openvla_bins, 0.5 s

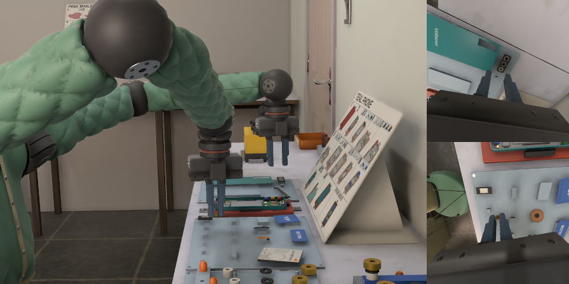R 6 147 1356, 2 98 18, 99 -5 15, 9. L 176 53 1723, 3 99 14, 99 -5 16, 28. Camera 1269, -3 -98 -19

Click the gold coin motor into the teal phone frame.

141 111 220 128 151 132 21 128 128 128 128 128 128 66
